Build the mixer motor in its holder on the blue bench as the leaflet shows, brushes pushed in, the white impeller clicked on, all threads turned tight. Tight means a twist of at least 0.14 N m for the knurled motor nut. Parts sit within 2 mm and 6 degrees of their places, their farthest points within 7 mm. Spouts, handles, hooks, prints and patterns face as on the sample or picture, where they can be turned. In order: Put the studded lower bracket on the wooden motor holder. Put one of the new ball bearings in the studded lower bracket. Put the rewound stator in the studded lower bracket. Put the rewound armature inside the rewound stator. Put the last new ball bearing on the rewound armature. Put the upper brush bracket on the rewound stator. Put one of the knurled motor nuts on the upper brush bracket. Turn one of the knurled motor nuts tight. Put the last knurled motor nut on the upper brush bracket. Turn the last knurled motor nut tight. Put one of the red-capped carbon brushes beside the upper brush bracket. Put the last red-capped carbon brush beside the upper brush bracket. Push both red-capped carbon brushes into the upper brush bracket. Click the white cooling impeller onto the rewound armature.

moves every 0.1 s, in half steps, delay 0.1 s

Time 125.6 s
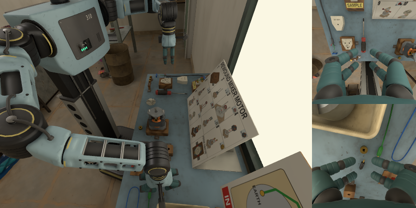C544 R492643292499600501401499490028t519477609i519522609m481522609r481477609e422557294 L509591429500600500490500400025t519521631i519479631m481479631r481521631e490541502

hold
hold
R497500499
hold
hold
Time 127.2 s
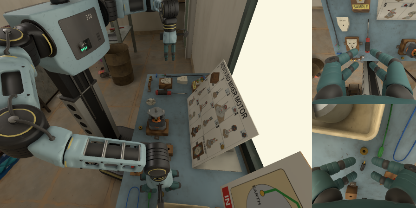C544 R492644291500600501400500493028t519477609i519522609m481522609r481477609e422558294 L510590433500600500490500400025t519521631i519479631m481479631r481521631e487540506

R499512498497500499500
R497514499
R497514499
R497514499
R499514498
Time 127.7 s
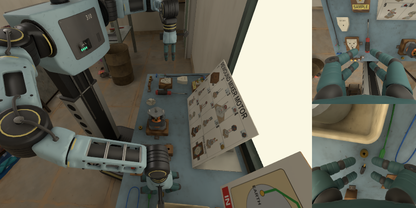C544 R493648291500600499400500493028t519477609i519522609m481522609r481477609e423559295 L510590433500600500490500400025t519521631i519479631m481479631r481521631e487540506

R497514499
R498514501
R497514499
R498514501
R498514501
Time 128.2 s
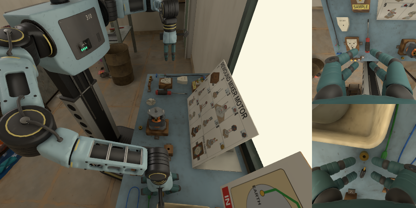C544 R493650290500600500400500493028t519477609i519522609m481522609r481477609e424560296 L510590433500600500490500400025t519521631i519479631m481479631r481521631e486540506

R498514501
hold
hold
hold
hold
